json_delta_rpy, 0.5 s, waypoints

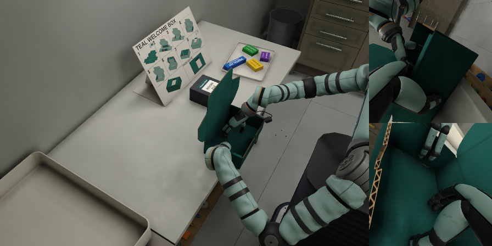R 495 37 860, 8 -4 -100, 62 79 2, 58, tips 13 2 104, 17 74 105, 3 72 105. L 488 177 872, 31 -15 -94, 0 99 -16, 4, tips 13 -31 103, 18 -47 104, 2 -48 105. Base. Camera 225 883 1860, 35 -58 -73, -86 -51 0

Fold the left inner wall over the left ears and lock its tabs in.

{"right": {"position": {"x": 0.6, "y": 0.1, "z": -11.5}, "rotation": {"roll": 0.4, "pitch": -0.4, "yaw": 0.1}, "grip": 0.48, "thumb": {"thumb_x": 2.3, "thumb_y": 16.4, "thumb_z": -0.1}, "index": {"index_x": 1.0, "index_y": -4.4, "index_z": 0.7}, "middle": {"middle_x": 0.0, "middle_y": 0.2, "middle_z": 0.0}}, "left": {"position": {"x": 4.9, "y": -0.5, "z": -1.0}, "rotation": {"roll": 6.7, "pitch": -14.4, "yaw": 0.7}, "grip": 0.00, "thumb": {"thumb_x": 1.2, "thumb_y": -10.6, "thumb_z": -3.5}, "index": {"index_x": -0.5, "index_y": 5.7, "index_z": -2.5}, "middle": {"middle_x": 1.1, "middle_y": 5.5, "middle_z": -3.0}}}
